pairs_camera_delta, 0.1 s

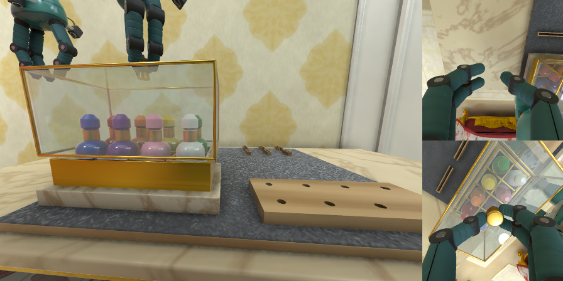R -102 -115 207, 5 99 10, 59 5 -80, 14, tips 0 -15 144, 12 17 146, -12 16 146. L -339 -145 297, 1 99 14, 100 1 -9, 22, tips 0 20 145, 12 -19 146, -12 -19 147. Base. Head 5 8. Camera 918, 0 -99 -14

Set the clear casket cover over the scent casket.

R: position x=+0 y=+4 z=+1 rotation rx=+0.0 ry=+0.1 rz=-0.5 grip=-14 thumb thumb_x=+0 thumb_y=+30 thumb_z=-17 index index_x=+0 index_y=-26 index_z=-12 middle middle_x=+0 middle_y=-24 middle_z=-11 | L: position x=+0 y=+0 z=+0 grip=+1 thumb thumb_x=+0 thumb_y=-1 thumb_z=+0 index index_x=+0 index_y=-1 index_z=+0 middle middle_x=+0 middle_y=+0 middle_z=+0 | base forward=+0 left=+0 turn_left=+0.0 | head pan=-0.1 tilt=+0.0
